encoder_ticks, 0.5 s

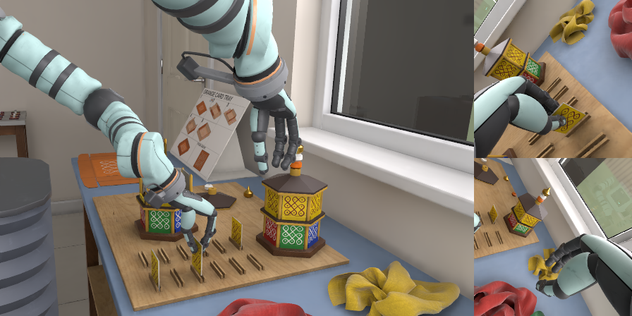R joints 67 95 -67 124 89 -49 42, 452 -291 270, 0 0 -100, 90 43 0, 23, tips 13 21 105, 18 57 105, 3 57 105. L joints 62 5 -79 85 51 -106 127, 414 -111 69, 0 0 -100, -100 0 0, 0, tips 13 -32 104, 18 -43 105, 3 -43 105. Torso joints 274. Base. Camera 172 -770 415, 41 88 -25, 91 -42 3
2806,3125,1281,3457,3065,1486,2527,23,13,21,105,18,57,105,3,57,105,2750,2102,1151,3013,2626,839,3495,0,13,-32,104,18,-43,105,3,-43,105,274,0,0,2048

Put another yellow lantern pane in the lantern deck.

2805,3124,1280,3456,3063,1487,2528,23,13,21,104,18,58,105,3,58,105,2773,2238,1268,3268,2826,602,3570,0,14,-41,101,17,-36,103,4,-40,103,275,0,0,2048
